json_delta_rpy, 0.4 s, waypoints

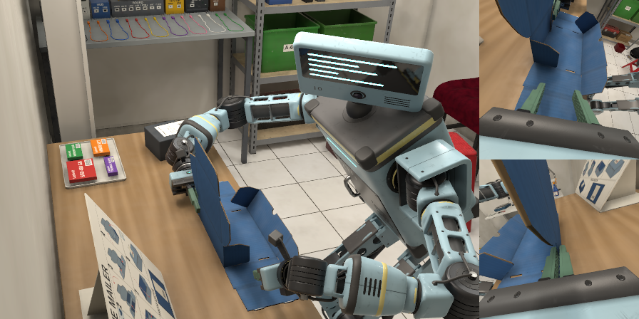R 583 -27 40, -3 95 -31, 100 2 -3, 5. L 501 278 50, 2 -79 -62, -100 -4 2, 54. Base. Camera 915 1154 917, -30 -81 -51, -94 33 3

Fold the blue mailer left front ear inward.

{"right": {"position": {"x": 0.2, "y": 0.2, "z": -1.4}, "rotation": {"roll": -0.7, "pitch": -0.1, "yaw": -0.4}, "grip": 0.00}, "left": {"position": {"x": -104.3, "y": 4.7, "z": 0.0}, "rotation": {"roll": -12.6, "pitch": -2.1, "yaw": -0.5}}, "base": {"forward": -0.1, "left": 0.3, "turn_left": 0.0}}
